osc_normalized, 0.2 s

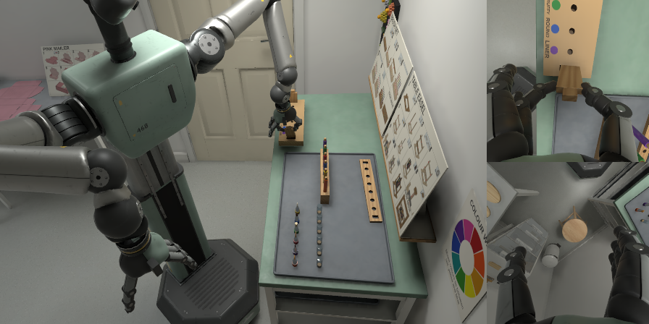R 488 -273 424, 0 0 -100, 0 100 0, 126, tips 0 -75 145, 23 74 147, 0 74 147, -23 74 147. L 127 544 109, -10 26 -96, 78 62 9, 32, tips 0 27 145, 23 -80 144, 0 -22 146, -23 -79 144. Base. Camera 932 -333 1114, -57 43 -70, 69 71 -12

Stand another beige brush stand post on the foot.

[0.000, 0.000, 0.000, 0.000, 0.000, 0.000, -1.00, 0.000, 0.000, 0.000, 0.000, 0.000, 0.000, 0.000, 0.000, 0.000, 0.000, 0.000, 0.000, 0.000, -0.001, -0.029, -0.016, -0.006, 0.012, 0.74, 0.000, 0.000, 0.000, 0.000, 0.010, 0.006, 0.000, 0.000, 0.000, 0.000, 0.010, 0.003, 0.000, 0.000, 0.000]
